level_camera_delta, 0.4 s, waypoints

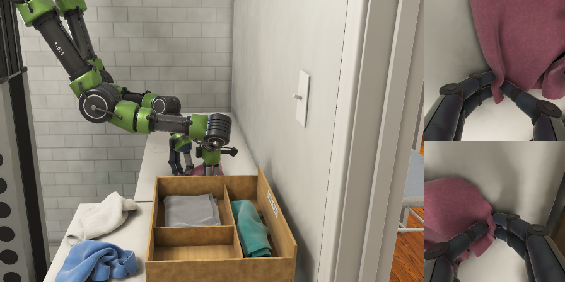R -1 582 1278, -3 99 13, 24 14 -96, 9, tips 0 -20 145, 12 7 147, -12 6 147. L -95 583 1354, 2 100 -2, 67 -3 -74, 6, tips 0 16 145, 12 -7 147, -12 -6 147. Base. Camera 602, 0 32 95, 100 -1 0

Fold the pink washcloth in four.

R499503503500500500491t500513495i500487495m500487495 L503503498500500501494t500483493i500517492m500516493 B500500500
